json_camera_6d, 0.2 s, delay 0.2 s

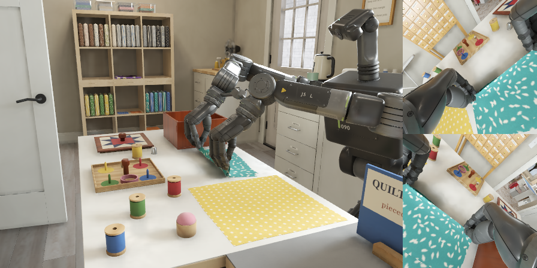R -9 34 1027, 0 97 26, -90 12 -43, 0, tips 16 41 123, 22 50 125, 3 46 125, -12 47 121, -28 49 109. L 57 78 857, 0 97 26, 96 -7 25, 0, tips 14 -38 125, 22 -49 125, 5 -48 125, -12 -47 122, -28 -49 109. Base. Camera 328, 0 -97 -25
{"right": {"position": [-0.009, 0.034, 1.027], "rotation": [0.444, 0.232, -0.865, -0.896, 0.120, -0.428], "gripper": 0.000, "thumb": [0.016, 0.041, 0.123], "index": [0.022, 0.050, 0.125], "middle": [0.003, 0.046, 0.125], "ring": [-0.012, 0.047, 0.121], "little": [-0.028, 0.049, 0.109]}, "left": {"position": [0.057, 0.078, 0.857], "rotation": [-0.263, -0.247, 0.933, 0.965, -0.071, 0.253], "gripper": 0.000, "thumb": [0.014, -0.038, 0.125], "index": [0.022, -0.049, 0.125], "middle": [0.005, -0.048, 0.125], "ring": [-0.012, -0.047, 0.122], "little": [-0.028, -0.049, 0.109]}, "base": [0.000, 0.000, 0.000]}

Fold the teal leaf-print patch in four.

{"right": {"position": [-0.043, 0.045, 1.018], "rotation": [0.444, 0.232, -0.865, -0.896, 0.111, -0.430], "gripper": 0.000, "thumb": [0.020, 0.073, 0.105], "index": [0.018, 0.026, 0.114], "middle": [0.005, 0.037, 0.119], "ring": [-0.013, 0.047, 0.121], "little": [-0.028, 0.050, 0.109]}, "left": {"position": [0.023, 0.090, 0.847], "rotation": [-0.264, -0.245, 0.933, 0.965, -0.062, 0.256], "gripper": 0.000, "thumb": [0.020, -0.080, 0.101], "index": [0.018, -0.026, 0.113], "middle": [0.005, -0.037, 0.119], "ring": [-0.012, -0.047, 0.122], "little": [-0.028, -0.050, 0.109]}, "base": [0.000, 0.000, 0.000]}
